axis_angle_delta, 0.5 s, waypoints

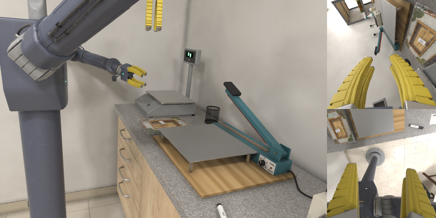R 381 -233 496, 0 0 -100, -25 -97 0, 110. L 486 232 246, 57 -80 -18, 7 26 -96, 43. Camera 145 -1006 479, 34 89 -29, 94 -33 7

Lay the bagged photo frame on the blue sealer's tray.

right position: 0.0 0.0 0.0
left position: 7.0 -4.8 -8.3; rotation: -0.43 0.06 0.90 33.7; gripper: 4.2
